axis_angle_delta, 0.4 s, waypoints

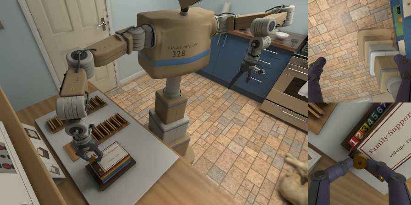R 325 -625 125, 0 0 -100, 55 83 0, 21, tips 0 -19 146, 0 19 146. L 322 217 266, -3 -1 -100, 0 -100 1, 126, tips 0 72 146, 0 -71 147. Base. Camera 759 -580 786, -65 37 -67, 47 88 4

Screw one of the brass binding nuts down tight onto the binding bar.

right position: -0.1 0.1 0.0; rotation: 0.00 0.00 -1.00 52.1; gripper: 0.6; thumb: 0.0 1.2 -0.5; index: 0.0 -1.6 -0.6
left position: 0.0 0.0 0.0; thumb: 0.0 0.0 0.0; index: 0.0 0.0 0.0
base: 0.0 0.0 0.0
